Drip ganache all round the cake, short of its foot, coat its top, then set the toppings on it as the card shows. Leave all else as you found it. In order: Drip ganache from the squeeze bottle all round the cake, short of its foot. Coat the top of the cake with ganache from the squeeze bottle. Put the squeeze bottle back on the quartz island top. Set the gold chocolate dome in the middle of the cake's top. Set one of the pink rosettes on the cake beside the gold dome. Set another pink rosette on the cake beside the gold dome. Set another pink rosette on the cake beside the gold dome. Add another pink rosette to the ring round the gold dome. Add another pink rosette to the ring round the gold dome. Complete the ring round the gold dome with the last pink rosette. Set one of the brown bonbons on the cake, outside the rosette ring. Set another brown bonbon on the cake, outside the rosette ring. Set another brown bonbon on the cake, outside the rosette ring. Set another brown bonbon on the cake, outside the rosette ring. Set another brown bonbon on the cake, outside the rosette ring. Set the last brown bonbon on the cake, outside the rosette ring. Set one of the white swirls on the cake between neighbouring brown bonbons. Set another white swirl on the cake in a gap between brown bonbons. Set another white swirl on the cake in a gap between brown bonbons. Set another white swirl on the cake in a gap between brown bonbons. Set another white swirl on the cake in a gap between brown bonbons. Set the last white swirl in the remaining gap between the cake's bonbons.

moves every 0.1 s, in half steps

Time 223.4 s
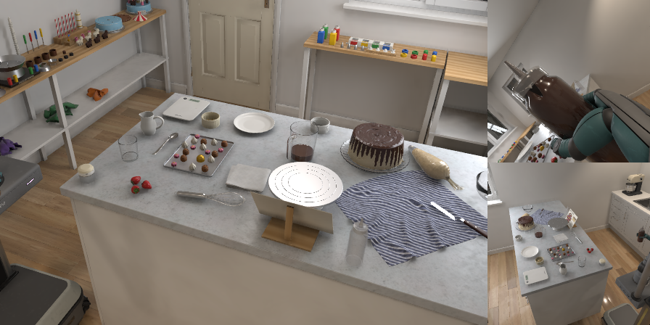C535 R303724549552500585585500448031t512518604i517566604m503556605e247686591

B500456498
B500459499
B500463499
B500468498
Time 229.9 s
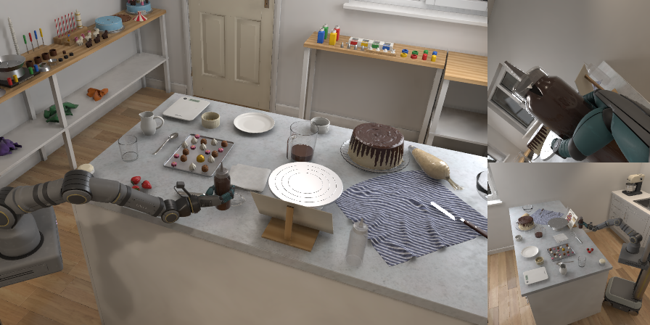C535 R487757578555485582583502445031t512518604i517566604m503556605e377724533

R501588502
R500554500
hold
hold
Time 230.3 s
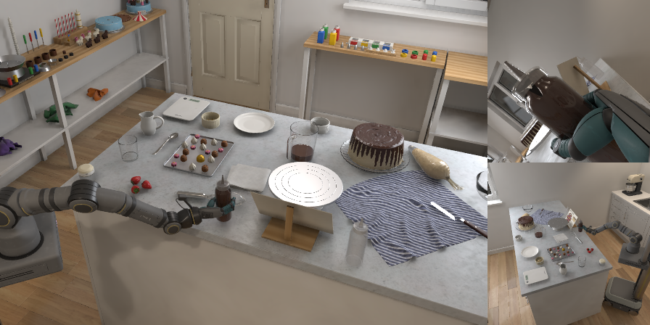C535 R487768578555485582583502445031t512518604i517566604m503556605e379732534

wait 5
R498498501
hold
hold
hold
R498512501
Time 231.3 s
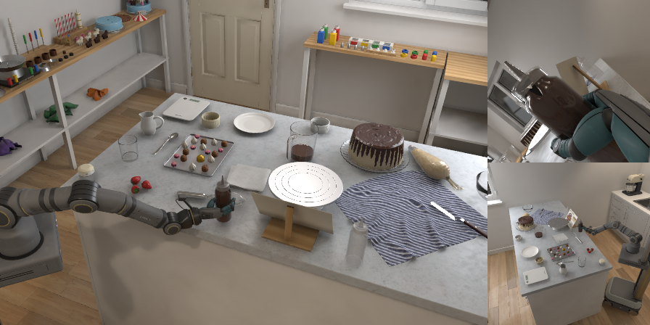C535 R487768578555485582583502445031t512518604i517566604m503556605e379732534

R498522501498500501500
R498532501
R500530500
R500526500
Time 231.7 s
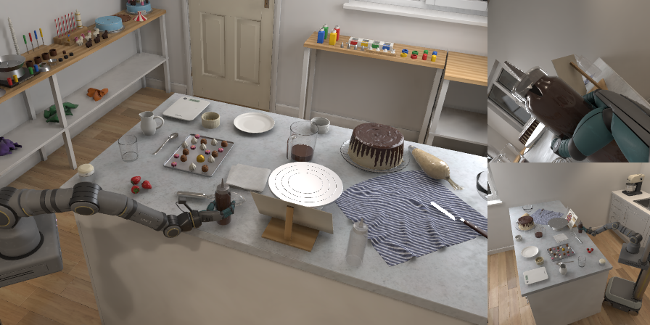C535 R487773579555485582583502445031t512518604i517566604m503556605e380735534

R500518500
hold
hold
hold
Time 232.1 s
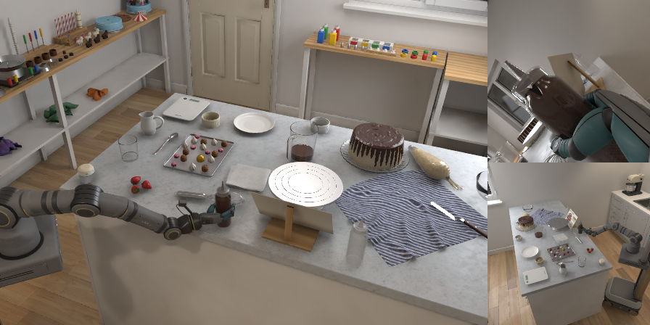C535 R487775579555485582583502445031t513518604i517566604m503556605e380737535

Rt501505500
Rt501499501i500505500m501503500
Rt500484502i500519498m500512501
Rt501465495i500533491m500535496
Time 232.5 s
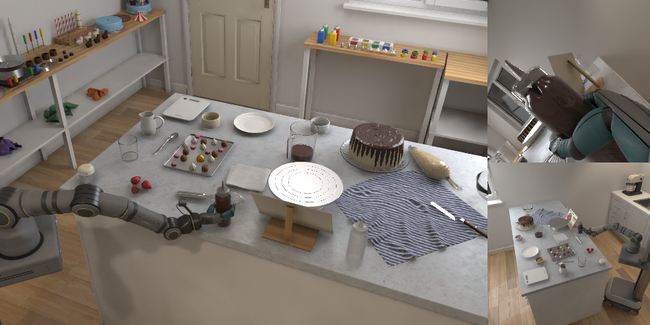C535 R487775579555486582583502445040t513513605i517572604m504560605e380737535

Rt502458487i500535487m500548488
Rt498467486m500538488
Rt498481487i500515491
Rt499492493m500509495
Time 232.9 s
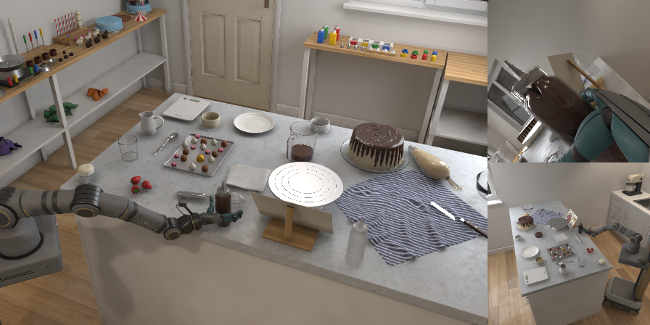C535 R487775579555486582583502445081t513472593i517606592m503605594e380737535

Rm500505496
R498500496t501499498m500504497
R487500480
R472498458
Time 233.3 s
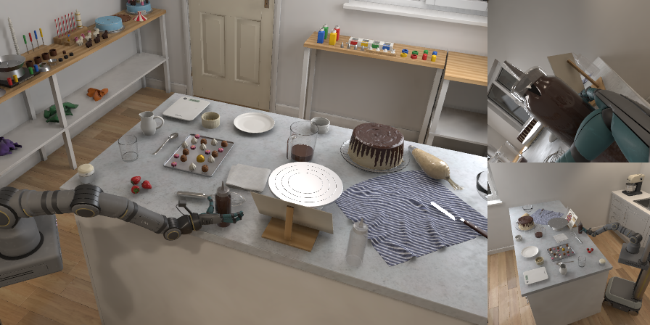C535 R486775578555486582583502445081t513469589i517610589m503610591e380737534

R454490431
R441480412
R436458406
R440434410
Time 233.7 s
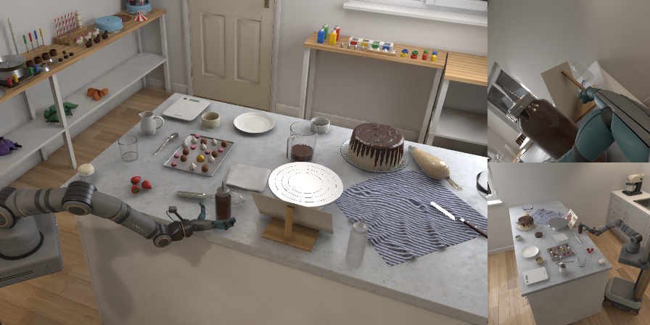C535 R479773566555486582583502445081t513469589i517610589m503611591e377727527

R450408426
R462390445
R475384463
R483390477
